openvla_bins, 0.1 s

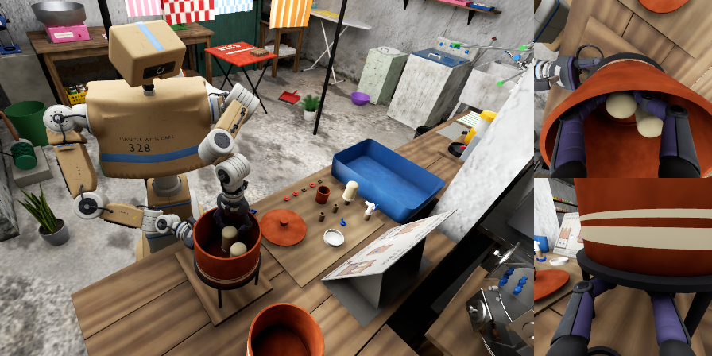R -139 236 933, 90 32 -31, -44 57 -69, 0, tips 0 -5 144, 0 9 146. L -105 156 865, -9 75 66, 94 28 -19, 33, tips 0 22 144, 0 -28 146. Base. Camera 907, 9 -75 -65

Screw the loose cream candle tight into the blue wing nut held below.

128 128 128 128 128 128 0 128 128 128 128 128 128 128 128 128 128 129 129 34 128 128 128 128 128 128 128 128 128
